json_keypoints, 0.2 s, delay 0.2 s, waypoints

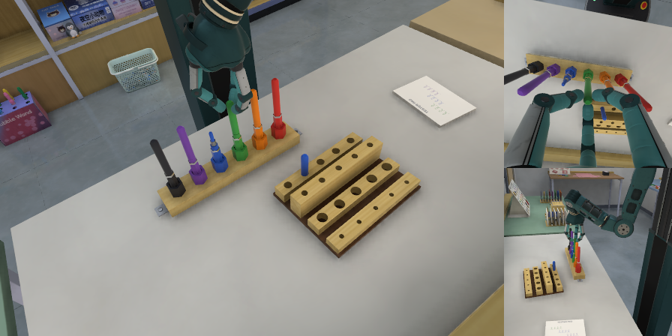R 322 -200 171, 0 0 -100, 41 91 0, 16, tips 0 -17 151, 14 8 151, -14 8 151. Camera 746 -411 546, -56 31 -77, 59 80 -11
{"arm": {"points": [321.6, -199.2, 290.5, 314.3, -216.2, 170.6, 329.2, -183.3, 170.5], "thumb": [0.0, -16.5, 151.1], "index": [14.4, 8.3, 151.0], "middle": [-13.8, 8.0, 150.7]}}

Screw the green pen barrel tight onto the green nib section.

{"arm": {"points": [322.0, -199.8, 290.3, 327.7, -220.0, 170.3, 316.0, -180.1, 170.3], "thumb": [0.0, -18.3, 152.1], "index": [16.0, 9.1, 152.0], "middle": [-16.9, 9.6, 152.4]}}
